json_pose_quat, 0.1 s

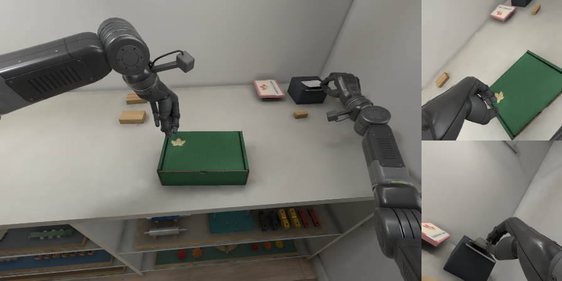R 792 -429 928, 86 8 -50, 50 4 86, 0, tips 15 43 124, 23 54 125, 6 55 124, -10 43 56, -22 42 51. L 520 104 949, -33 -3 -94, -93 19 32, 10, tips 15 -34 124, 21 -59 125, 4 -59 125, -12 -59 121, -28 -62 109. Base. Head 0 36. Camera 158 -1 1275, 71 0 -71, 0 -100 0
{"right": {"position": [0.792, -0.429, 0.928], "rotation": [0.337, 0.586, 0.639, 0.367], "gripper": 0.000, "thumb": [0.015, 0.043, 0.124], "index": [0.023, 0.054, 0.125], "middle": [0.006, 0.055, 0.124], "ring": [-0.010, 0.043, 0.056], "little": [-0.022, 0.042, 0.051]}, "left": {"position": [0.520, 0.104, 0.949], "rotation": [0.142, 0.628, -0.759, -0.095], "gripper": 0.010, "thumb": [0.015, -0.034, 0.124], "index": [0.021, -0.059, 0.125], "middle": [0.004, -0.059, 0.125], "ring": [-0.012, -0.059, 0.121], "little": [-0.028, -0.062, 0.109]}, "base": [0.000, 0.000, 0.000], "head": [-0.001, 0.630]}

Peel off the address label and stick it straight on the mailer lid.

{"right": {"position": [0.775, -0.432, 0.955], "rotation": [0.337, 0.585, 0.639, 0.368], "thumb": [0.016, 0.049, 0.122], "index": [0.023, 0.050, 0.124], "middle": [0.006, 0.052, 0.122], "ring": [-0.010, 0.043, 0.055], "little": [-0.021, 0.041, 0.052]}, "left": {"position": [0.521, 0.104, 0.949], "rotation": [0.143, 0.628, -0.759, -0.095], "gripper": 0.009, "thumb": [0.015, -0.035, 0.125], "little": [-0.027, -0.062, 0.109]}, "head": [0.001, 0.629]}
